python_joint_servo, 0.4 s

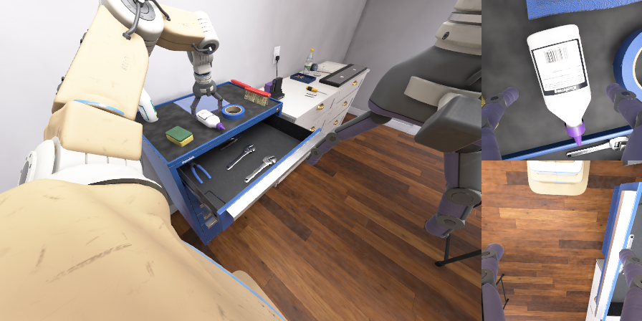R joints 163 -17 -119 77 -38 76 115, 282 40 380, 0 0 -100, 0 100 0, 126, tips 0 -74 146, 0 74 147. L joints -45 136 14 63 -62 35 -91, 423 624 201, 9 17 -98, 98 -20 5, 99, tips 0 58 146, 0 -57 147. Torso joints 497. Camera 78 62 550, 49 51 -71, 72 -70 0
right.servo_j([2.837, -0.298, -2.071, 1.351, -0.660, 1.326, 2.014])
right.gripper.move(0.126)
right.move_thumb(0.000, -0.074, 0.146)
right.move_index(0.000, 0.074, 0.147)
left.servo_j([-0.778, 2.371, 0.242, 1.091, -1.074, 0.604, -1.583])
left.gripper.move(0.099)
left.move_thumb(0.000, 0.058, 0.146)
left.move_index(0.000, -0.057, 0.147)
torso.move(0.497)

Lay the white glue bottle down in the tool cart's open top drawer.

right.servo_j([2.837, -0.296, -2.070, 1.353, -0.660, 1.326, 2.014])
left.servo_j([-0.880, 2.338, 0.264, 1.077, -0.982, 0.560, -1.545])
left.gripper.move(0.073)
left.move_thumb(0.000, 0.045, 0.146)
left.move_index(0.000, -0.044, 0.147)
